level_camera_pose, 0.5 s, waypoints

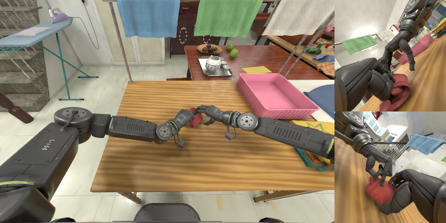R 166 474 378, -39 86 33, -66 -51 55, 56, tips 13 5 104, 18 73 105, 3 74 105, -11 74 102, -23 76 91. L 126 481 381, 52 70 49, -51 71 -49, 0, tips 17 -37 68, 15 -41 105, 5 -37 62, -9 -34 56, -19 -32 50. Base. Head 0 48. Camera 1305, 0 75 67, 100 0 0
R542619345461586533434449555056t500500500i500500500m500500500r500500500l500500500 L532620345552570549449571451000t500500500i500500500m500500500r500500500l500500500 B500500500 E500500

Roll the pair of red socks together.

R541623345457582537438443553055l501499500 L531620345552570549449571451000m500500501r500501500
